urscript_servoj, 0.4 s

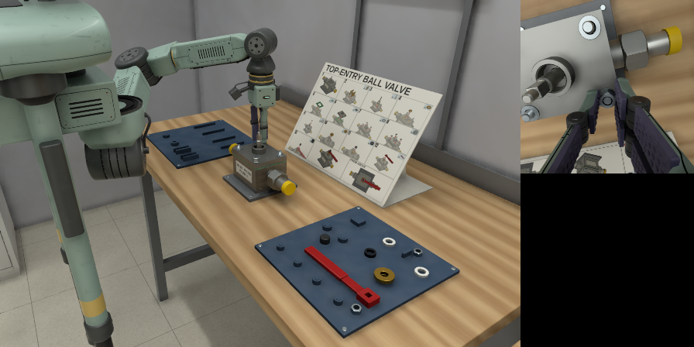R joints -70 103 70 117 69 101 142, 622 63 110, 0 0 -100, 23 97 0, 16. Torso joints 587. Base. Camera 73 -834 534, 46 76 -46, 85 -52 0
servoj([-1.2219, 1.8063, 1.2202, 2.0340, 1.1967, 1.7652, 2.4850])
rq_move(221)
set_torso([0.587])
set_base([0.000, 0.000, 0.0000])

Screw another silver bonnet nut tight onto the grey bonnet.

servoj([-1.2209, 1.7899, 1.2095, 2.0378, 1.2055, 1.7786, 2.5735])
rq_move(230)
set_base([0.000, 0.000, 0.0002])
